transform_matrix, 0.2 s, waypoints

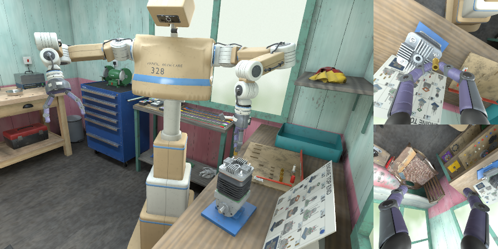R 404 -372 1212, 30 33 -89, -35 91 22, 120, tips 0 -68 146, 0 68 147. L 374 328 1129, 2 -1 -100, -100 -5 -1, 8, tips 0 13 145, 0 -13 146. Base. Camera 1174 189 1519, -93 -8 -36, -11 99 6
right matrix: -0.884 -0.355 0.304 0.404 -0.250 0.909 0.334 -0.372 -0.395 0.220 -0.892 1.212; gripper: 0.120; thumb: 0.000 -0.068 0.146; index: 0.000 0.068 0.147
left matrix: 0.047 -0.999 0.015 0.374 -0.999 -0.048 -0.011 0.328 0.012 -0.015 -1.000 1.129; gripper: 0.008; thumb: 0.000 0.013 0.145; index: 0.000 -0.013 0.146
base: 0.000 0.000 0.000

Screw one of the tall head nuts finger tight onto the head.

right matrix: -0.884 -0.355 0.305 0.405 -0.250 0.909 0.335 -0.372 -0.396 0.220 -0.892 1.212; index: 0.000 0.067 0.147
left matrix: 0.048 -0.999 0.015 0.375 -0.999 -0.048 -0.011 0.324 0.012 -0.015 -1.000 1.122; gripper: 0.000; thumb: 0.000 0.001 0.140; index: 0.000 0.006 0.138
